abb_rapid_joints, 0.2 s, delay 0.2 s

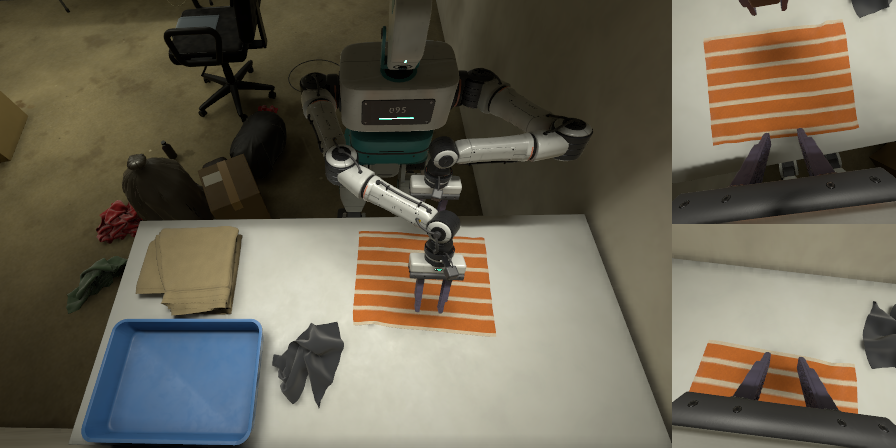R joints 94 -12 -91 43 70 -77 60, 655 77 934, 47 -1 -88, -4 -100 0, 49. L joints 104 33 -92 120 -88 88 -95, 399 92 944, 20 -1 -98, -4 -100 0, 49. Torso joints 308. Base. Camera 911 -115 1869, -48 -6 -88, -3 100 -5
T_ROB_R: MoveAbsJ [93.9,-12.4,-91.0,43.1,70.2,-76.8,60.1], vmax, fine, tool0;
T_ROB_R: g_MoveTo 49.2;
T_ROB_L: MoveAbsJ [104.5,32.9,-92.3,120.3,-88.0,87.8,-94.9], vmax, fine, tool0;
T_ROB_L: g_MoveTo 49.0;
Set_torso [308.4];
Set_base [0.0,0.0,0.0];

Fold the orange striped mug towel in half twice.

T_ROB_R: MoveAbsJ [90.2,-13.0,-85.9,41.7,63.4,-77.5,58.8], vmax, fine, tool0;
T_ROB_L: MoveAbsJ [102.5,32.8,-93.8,120.1,-90.8,86.3,-95.4], vmax, fine, tool0;
